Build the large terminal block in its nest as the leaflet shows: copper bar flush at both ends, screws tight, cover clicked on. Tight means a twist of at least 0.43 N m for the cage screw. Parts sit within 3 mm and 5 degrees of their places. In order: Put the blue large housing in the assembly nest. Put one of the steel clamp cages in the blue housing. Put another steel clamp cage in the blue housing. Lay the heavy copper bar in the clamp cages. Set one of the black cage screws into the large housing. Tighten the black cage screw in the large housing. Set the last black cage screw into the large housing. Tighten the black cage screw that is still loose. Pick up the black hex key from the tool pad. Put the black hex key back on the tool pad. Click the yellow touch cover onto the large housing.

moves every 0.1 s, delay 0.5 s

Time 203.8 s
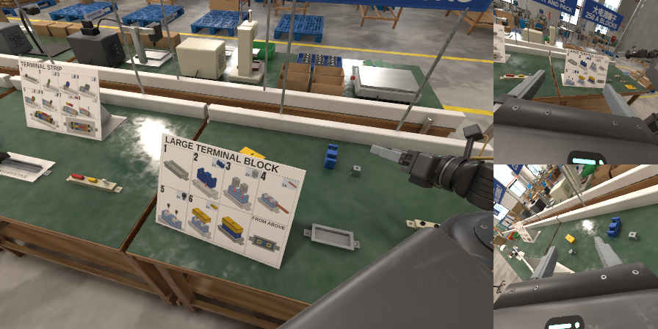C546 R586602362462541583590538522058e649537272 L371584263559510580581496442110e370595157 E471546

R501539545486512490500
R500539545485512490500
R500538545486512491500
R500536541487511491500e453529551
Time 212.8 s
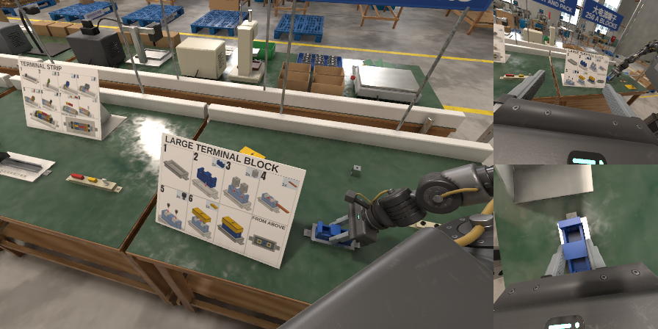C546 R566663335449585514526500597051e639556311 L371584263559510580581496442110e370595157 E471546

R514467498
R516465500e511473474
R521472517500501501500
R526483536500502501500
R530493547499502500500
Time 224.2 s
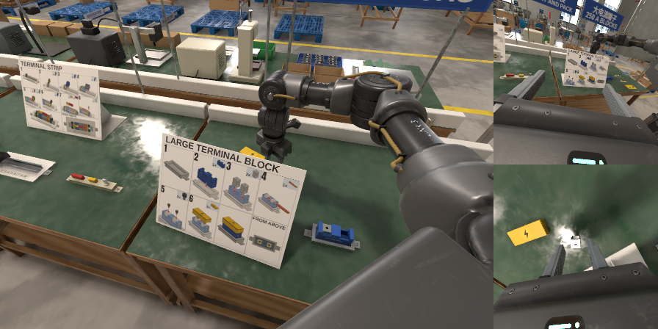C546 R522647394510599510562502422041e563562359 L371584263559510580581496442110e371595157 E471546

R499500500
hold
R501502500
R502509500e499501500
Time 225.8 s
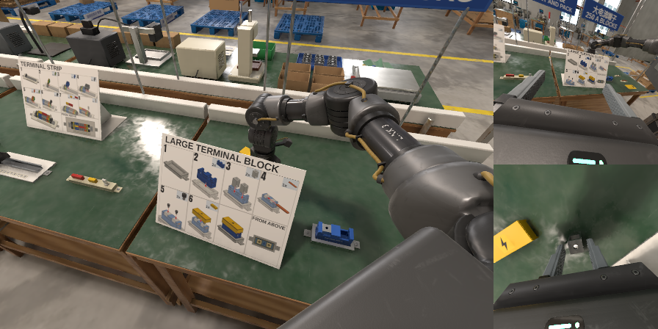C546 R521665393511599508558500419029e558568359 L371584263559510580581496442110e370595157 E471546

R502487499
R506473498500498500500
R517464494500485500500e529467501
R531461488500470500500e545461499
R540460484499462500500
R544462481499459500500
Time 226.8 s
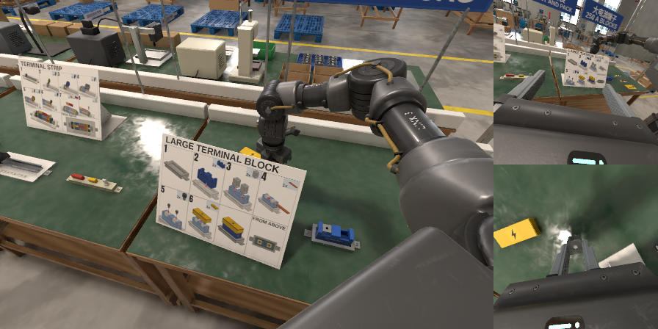C546 R531648390508599512580501440024e578553358 L371584263559510580581496441110e371595157 E471546

R535502450500452500500e554506461
R531510447499454499500
R527515446499456500500
R526517446499458500500
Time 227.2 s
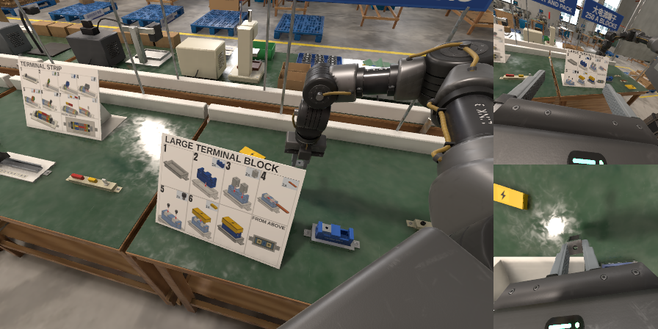C546 R549635378499599514600501500024e606547346 L371584263559510580581496441110e370595157 E471546

R524516449500461500500
R521516455500465500500
R514516469499477500500
R507516484499489500500
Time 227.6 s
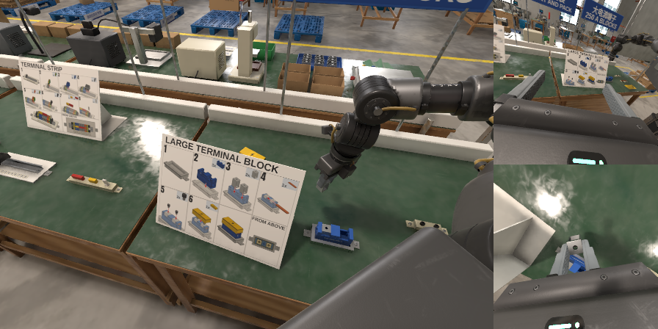C546 R563638357491599511576500565024e626552329 L371584263559510580581496441110e370595157 E471546

R502510495500496500500
hold
hold
hold
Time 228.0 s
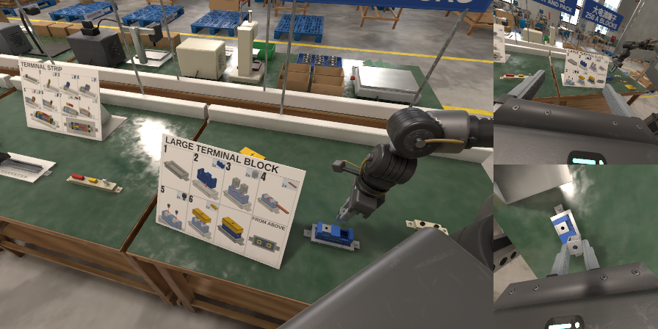C546 R573645336487599505531500595024e637556316 L371584263559510580581496441110e370595158 E471546

hold
hold
hold
R501502500
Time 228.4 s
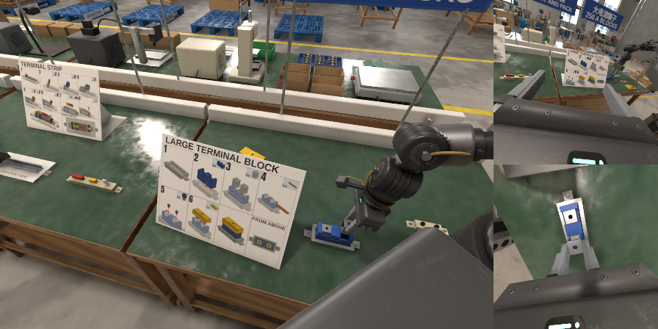C546 R574648333487599504526500597024e637556315 L371584263559510580581496442110e370595157 E471546

R502503499499499500500
R502503499
R501503500
R501504500
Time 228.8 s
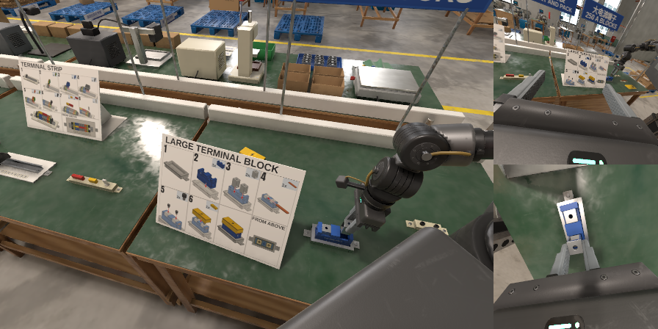C546 R574648333487599504526500597024e637556315 L371584263559510580581496442110e370595157 E471546

R500505500
R500505500
R500505500
R500505500
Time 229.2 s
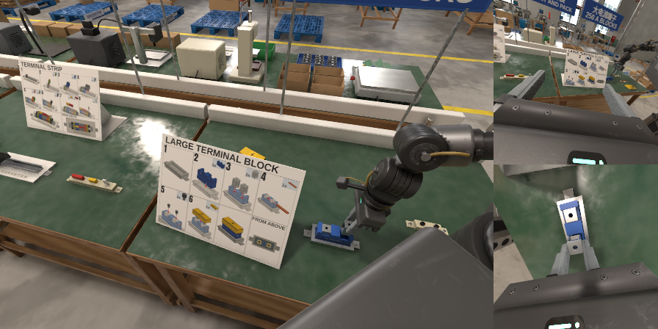C546 R574649333487599503525501597024e637556315 L371584263559510580581496442110e370595157 E471546

R500505500
R500505500
R500505500
R500505500
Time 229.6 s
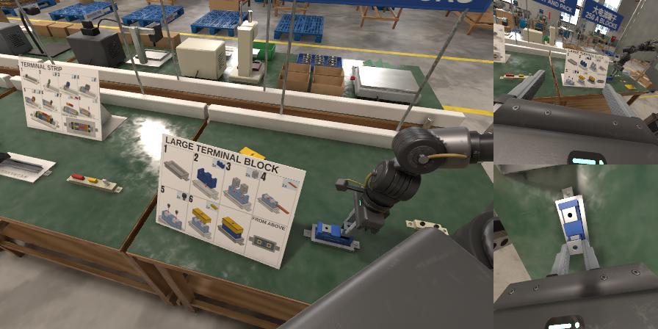C546 R575652333486599503525501597024e637557316 L371584263559510580581496442110e370595157 E471546

R500505500
R500505500
R500505500
R500504500
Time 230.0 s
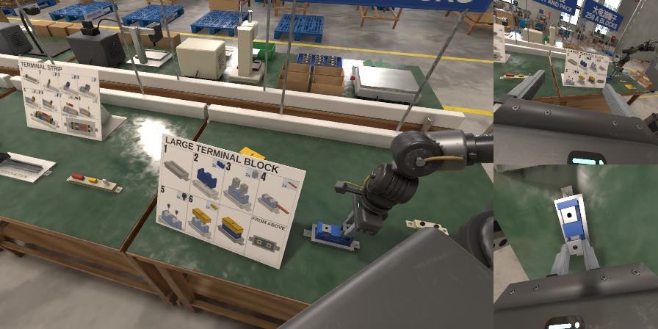C546 R575654333487599503525501597024e636557317 L371584263559510580581496442110e370595157 E471546

R501504500
R501505500
R500505500
R500505499
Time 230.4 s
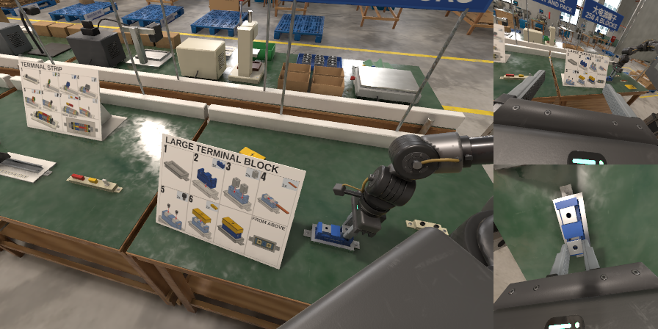C546 R575657333487599502525501597024e635557318 L371584263559510580581496442110e370595157 E471546

R500505500
R500503500
R500500500
hold
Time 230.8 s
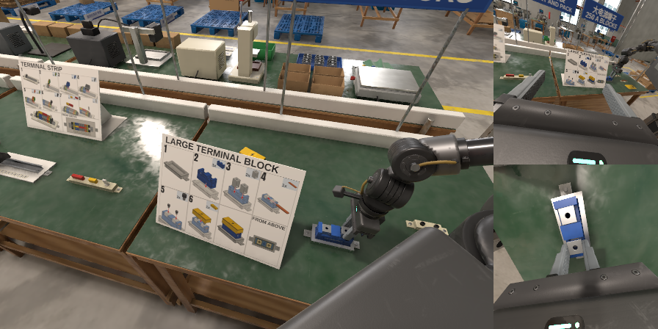C546 R575659334487599503525501597024e635558318 L371584263559510580581496442110e370595157 E471546

hold
hold
hold
hold
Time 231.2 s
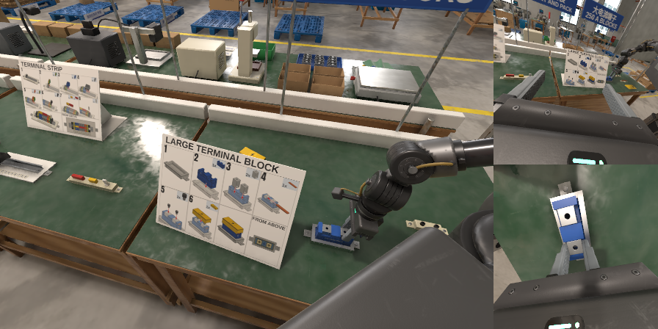C546 R575660333487599503525501597024e634558319 L371584263559510580581496442110e370595157 E471546

R500500500500500500510
hold
hold
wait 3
R501486499
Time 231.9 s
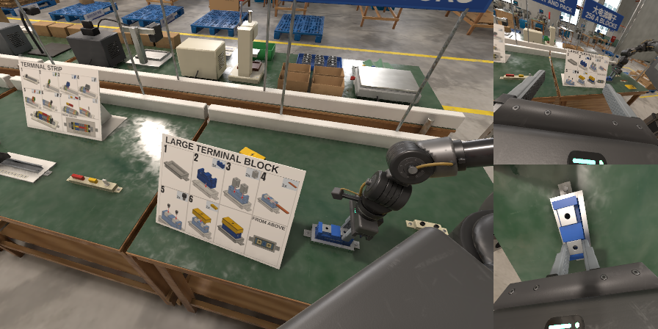C546 R575660333487599503525501597034e634558319 L371584263559510580581496442110e370595157 E471546

R502472499
R501469500
R500474500
R500485500
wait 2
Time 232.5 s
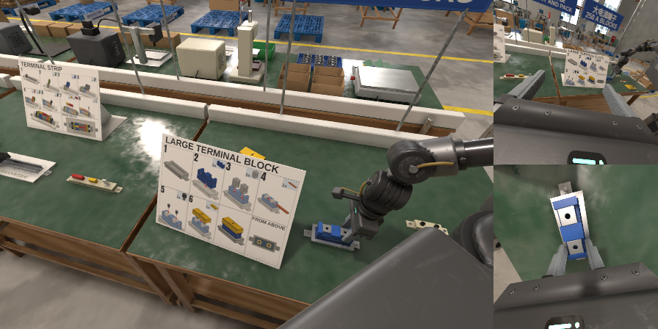C546 R575656333486599503525501597034e637557315 L371584262559510580581496442110e370595157 E471546

hold
hold
B500500494
B500500483
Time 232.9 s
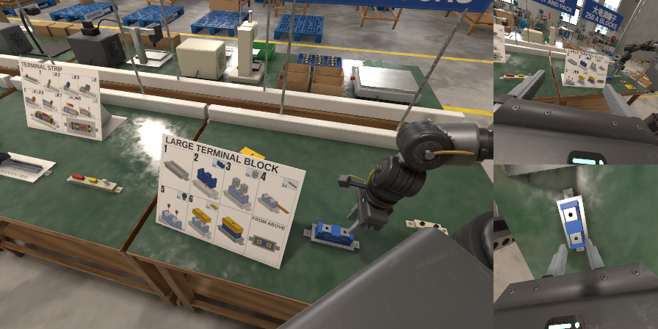C546 R575647333486599503525501597034e638556314 L371584263559510580581496442110e370595158 E471546

B500500470
R502500500 B500500458
L501499502 B500500448
B500500440
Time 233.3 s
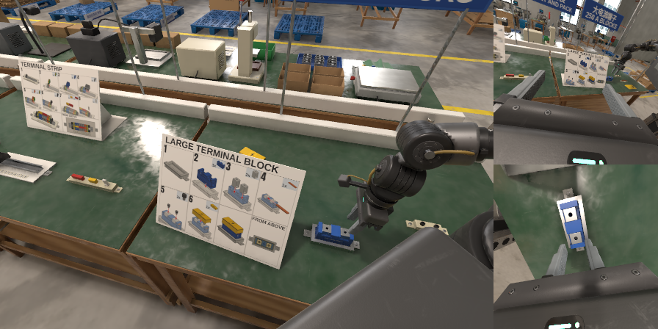C546 R575647333487599503525501597034e638556313 L371584263559510580581496442110e370595158 E471546

R501500499 L501500501 B500500432
B500500428
R500500499500501500500 B500500424
R500500500 B500500423
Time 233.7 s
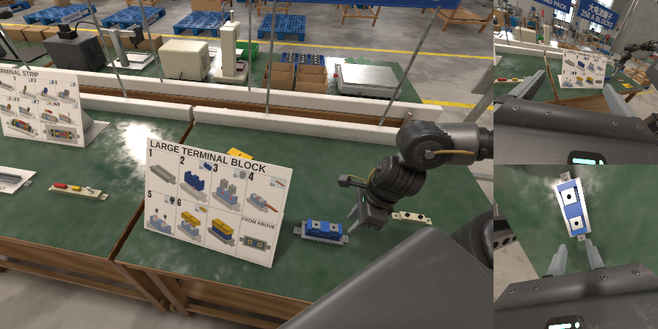C546 R575647333487599503525501597034e640556310 L371584263559510580581496442110e369595160 E471546

B500500423
B500500426
B500500432
B500500439
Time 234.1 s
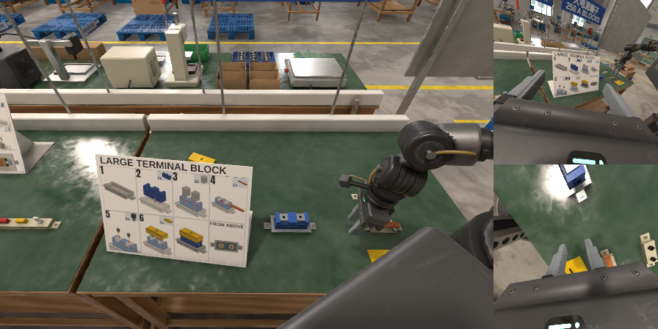C546 R576647333487599503525501597034e641556309 L371584263559510580581496442110e369595162 E471546

B500500448
L499500499 B500500457
B500500469
R499500500 L499500499 B500500480
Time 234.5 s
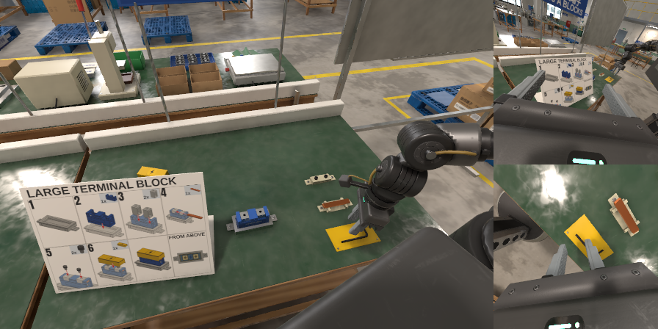C546 R576647333487599503526501597034e638556313 L371584263559510580581496441110e370595158 E471546

hold
R499500501500499500500 L499500498
hold
R499499500
